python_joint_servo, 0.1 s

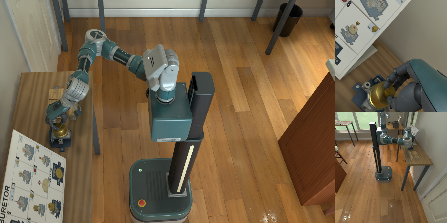R joints 98 36 -83 118 66 -82 70, 500 10 981, 0 3 -100, 97 24 1, 9, tips 5 36 122, 25 56 124, 3 62 125, -10 40 59, -21 40 53. Torso joints 591. Base. Camera 218 814 2193, -13 -58 -81, -99 9 9
arm.servo_j([1.709, 0.624, -1.452, 2.064, 1.160, -1.434, 1.227])
arm.gripper.move(0.009)
arm.move_thumb(0.005, 0.036, 0.122)
arm.move_index(0.025, 0.056, 0.124)
arm.move_middle(0.003, 0.062, 0.125)
arm.move_ring(-0.010, 0.040, 0.059)
arm.move_little(-0.021, 0.040, 0.053)
torso.move(0.591)
base.move(0.000, 0.000, 0.000)

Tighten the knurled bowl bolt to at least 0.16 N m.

arm.servo_j([1.712, 0.625, -1.454, 2.060, 1.157, -1.442, 1.226])
arm.gripper.move(0.000)
arm.move_thumb(0.024, 0.062, 0.111)
arm.move_index(0.021, 0.043, 0.119)
arm.move_middle(0.005, 0.044, 0.117)
arm.move_ring(-0.010, 0.041, 0.058)
arm.move_little(-0.021, 0.041, 0.052)
